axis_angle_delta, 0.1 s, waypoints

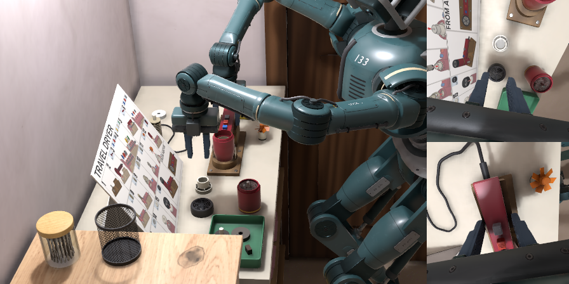R 471 -55 89, 0 -1 -100, -98 20 0, 47. L 562 193 150, 1 -1 -100, -98 20 -1, 31. Base. Camera 562 1622 1077, -2 -85 -53, -100 7 -7

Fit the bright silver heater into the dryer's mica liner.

right position: 0.0 -0.1 2.8; rotation: 0.61 -0.04 0.79 0.7
left position: 0.0 0.0 0.0; rotation: -0.16 0.57 0.81 0.7
base: 0.0 0.0 0.0
